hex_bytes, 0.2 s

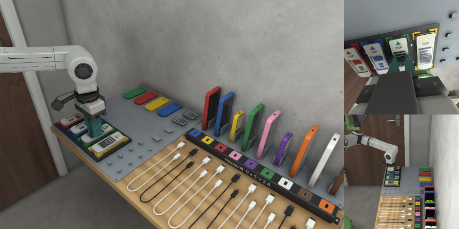R -239 511 628, 0 100 0, 75 0 -67, 20. Base. Camera 544, 1 58 82, 100 -2 0

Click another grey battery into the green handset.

8018007BD800800800C93800800800
